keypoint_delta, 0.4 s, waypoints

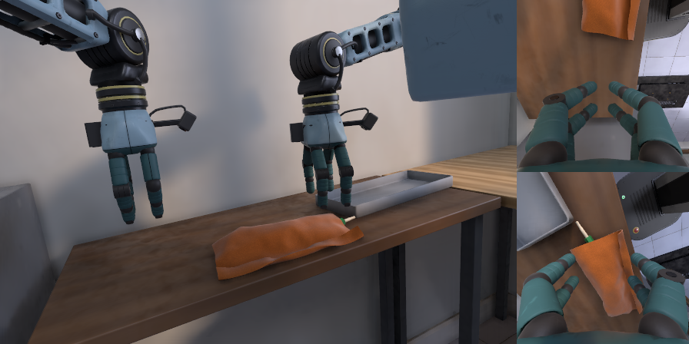R 104 138 492, 0 100 0, 4 0 -100, 74, tips 18 -45 131, 19 46 131, -19 46 131, -19 -45 131. L -175 106 395, 0 100 0, 37 0 -93, 15, tips 18 15 132, 19 -16 131, -19 -16 131, -19 16 131. Base. Camera 216, -2 18 98, 99 11 0

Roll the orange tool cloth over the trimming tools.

R499499500502501490501501510t500514503i500494503m500494503r500505503 L500500500502500496498500504t500501499i500500500m500500500r500500500 B500500500
